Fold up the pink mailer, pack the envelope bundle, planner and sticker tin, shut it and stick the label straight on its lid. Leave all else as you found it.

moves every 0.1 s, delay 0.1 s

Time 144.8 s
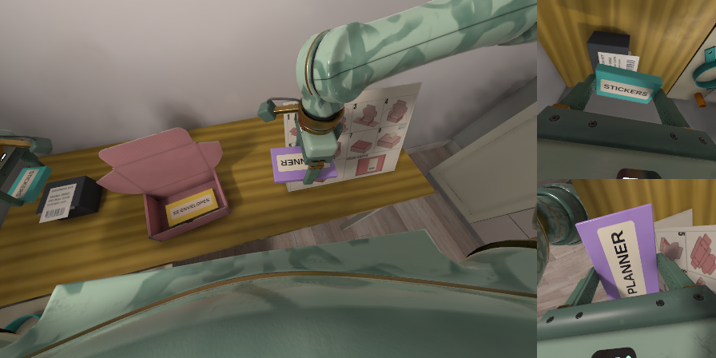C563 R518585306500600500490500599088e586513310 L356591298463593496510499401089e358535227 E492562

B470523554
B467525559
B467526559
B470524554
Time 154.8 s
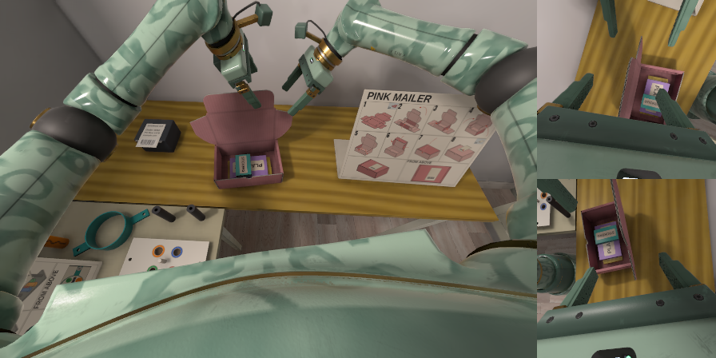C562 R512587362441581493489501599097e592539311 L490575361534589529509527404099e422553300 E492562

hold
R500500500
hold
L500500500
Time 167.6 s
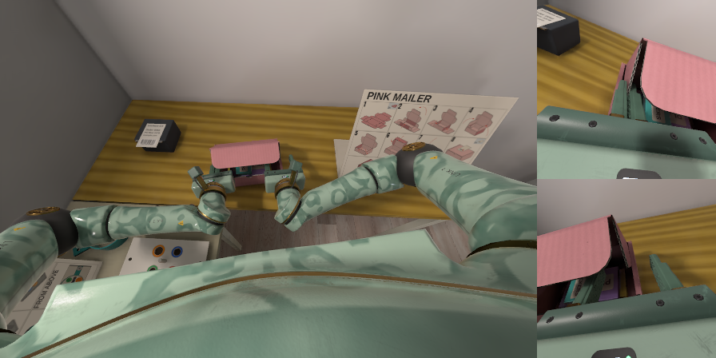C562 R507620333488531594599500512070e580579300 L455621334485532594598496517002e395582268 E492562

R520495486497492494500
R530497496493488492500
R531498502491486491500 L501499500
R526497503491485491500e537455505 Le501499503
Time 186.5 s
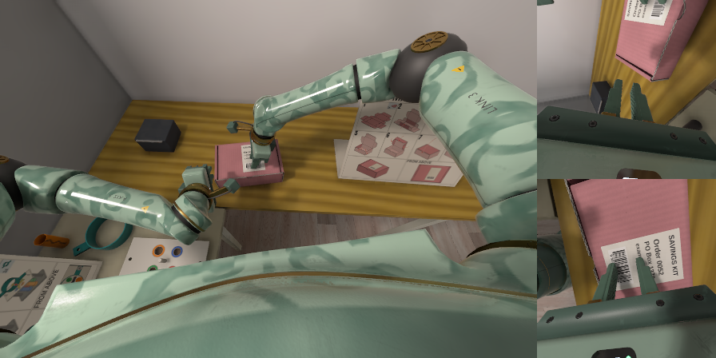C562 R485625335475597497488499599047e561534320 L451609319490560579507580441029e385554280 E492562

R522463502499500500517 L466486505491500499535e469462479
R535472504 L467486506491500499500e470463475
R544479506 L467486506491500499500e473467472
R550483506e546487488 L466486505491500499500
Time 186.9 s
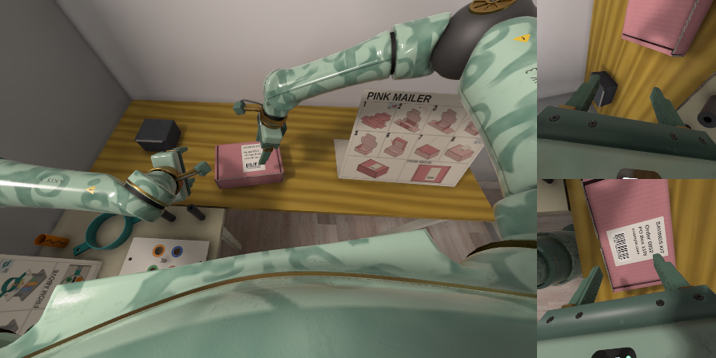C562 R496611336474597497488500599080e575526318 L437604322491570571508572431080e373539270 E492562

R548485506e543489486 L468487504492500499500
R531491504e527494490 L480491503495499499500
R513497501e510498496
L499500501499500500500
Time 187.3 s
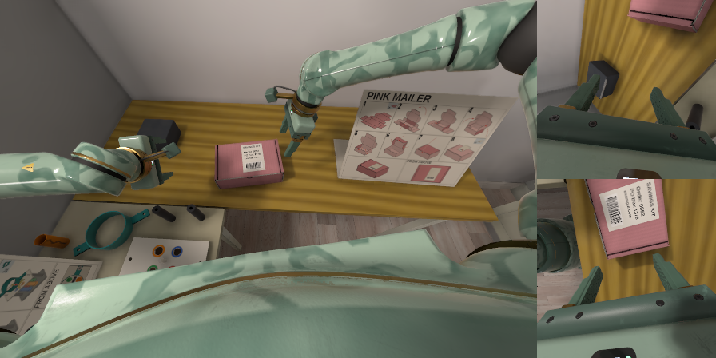C562 R512607339474597497488500599080e587524314 L426599323492576564510565424080e368534262 E492562

hold
hold
L500499499
hold
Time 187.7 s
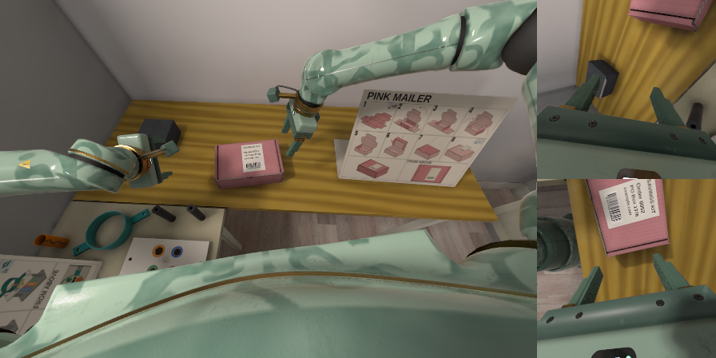C562 R512606338475597497488500599080e587523314 L426599323492577564509564424080e368533262 E492562

hold
hold
hold
hold
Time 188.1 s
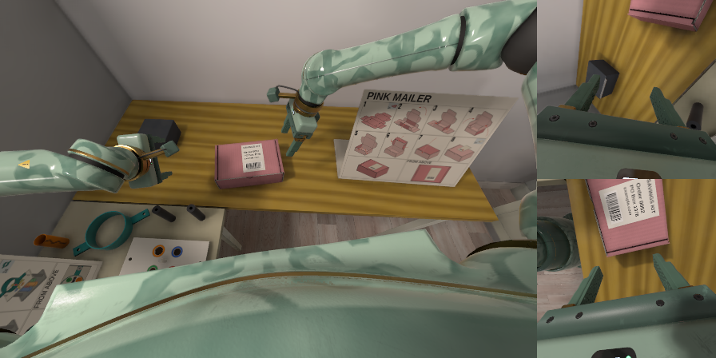C562 R512606338475597497488500599080e587523314 L426599323492577564509564424080e368533262 E492562

hold
hold
hold
hold
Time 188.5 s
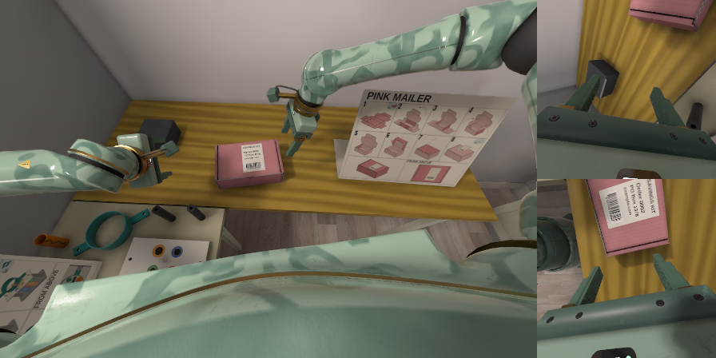C562 R512606338475597497488500599080e587523314 L426599323492577564509564424080e368533262 E492562

done
